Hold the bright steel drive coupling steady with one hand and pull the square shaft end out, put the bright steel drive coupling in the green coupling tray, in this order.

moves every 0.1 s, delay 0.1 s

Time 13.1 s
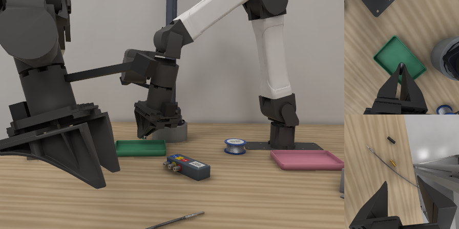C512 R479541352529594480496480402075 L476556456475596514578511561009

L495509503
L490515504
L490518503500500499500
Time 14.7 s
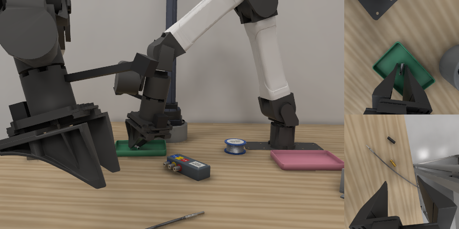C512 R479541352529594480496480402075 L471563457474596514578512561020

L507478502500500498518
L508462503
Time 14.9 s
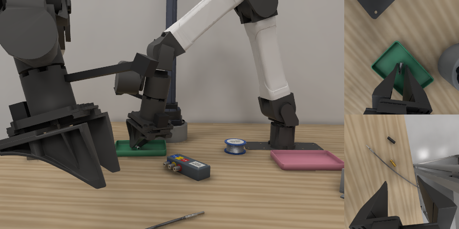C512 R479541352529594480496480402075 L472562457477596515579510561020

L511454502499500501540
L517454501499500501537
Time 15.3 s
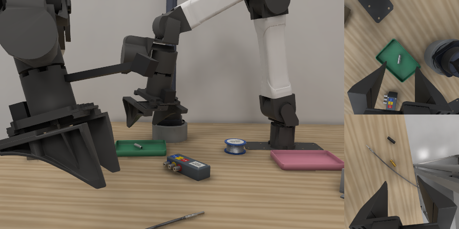C512 R479541352529594480496480402075 L477547458477596515579510561075

L516483500
L509491500
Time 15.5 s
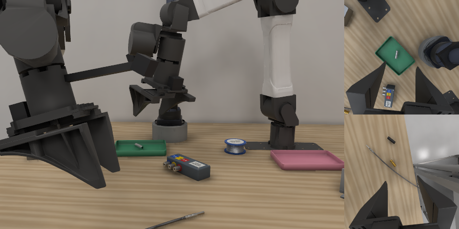C512 R479541352529594480496480402075 L481541458477596515579510561075

L504496500
hold
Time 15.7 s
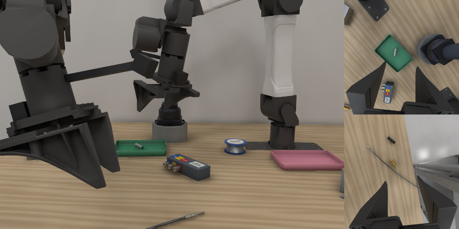C512 R479541352529594480496480402075 L483539458477596514579510561075

hold
hold
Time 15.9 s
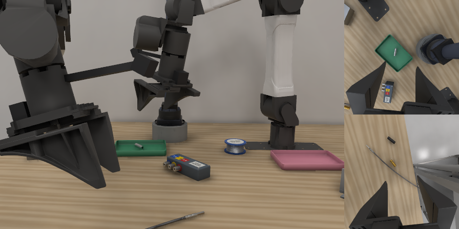C512 R479541352529594480496480402075 L483539458476596514579510561075

hold
hold
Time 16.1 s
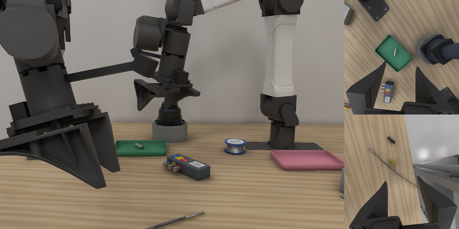C512 R479541352529594480496480402075 L483539458476596514579510561075

hold
hold
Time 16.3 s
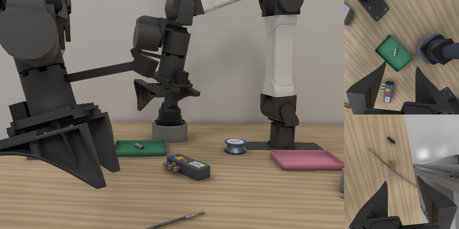C512 R479541352529594480496480402075 L483539458476596514579510561075

hold
hold
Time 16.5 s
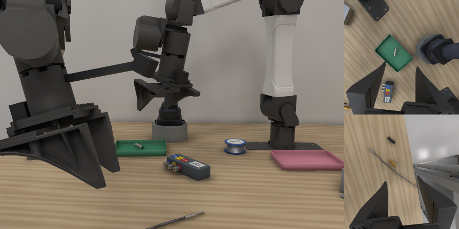C512 R479541352529594480496480402075 L483539458476596514579510561075

done
